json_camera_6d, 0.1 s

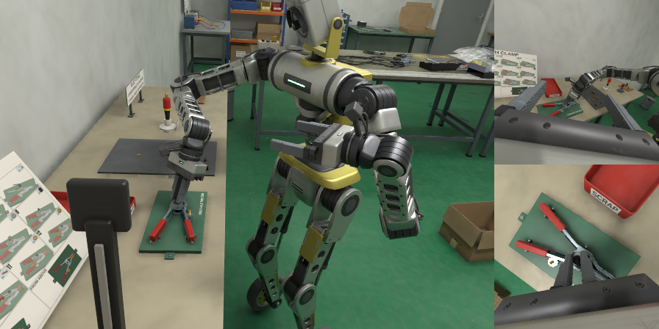R -202 94 1028, -30 93 19, -75 -36 55, 15. L 91 -63 752, -85 -24 48, 53 -40 74, 110. Base. Camera 648, 6 -87 -48
{"right": {"position": [-0.202, 0.094, 1.028], "rotation": [-0.586, -0.023, -0.810, -0.751, -0.360, 0.553], "gripper": 0.015}, "left": {"position": [0.091, -0.063, 0.752], "rotation": [-0.015, -0.884, -0.466, 0.533, -0.402, 0.745], "gripper": 0.110}, "base": [0.000, 0.000, 0.000]}

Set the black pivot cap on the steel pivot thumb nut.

{"right": {"position": [-0.203, 0.092, 1.026], "rotation": [-0.586, -0.023, -0.810, -0.751, -0.360, 0.553], "gripper": 0.030}, "left": {"position": [0.091, -0.063, 0.751], "rotation": [-0.015, -0.884, -0.467, 0.533, -0.402, 0.745], "gripper": 0.110}, "base": [0.000, 0.000, 0.000]}
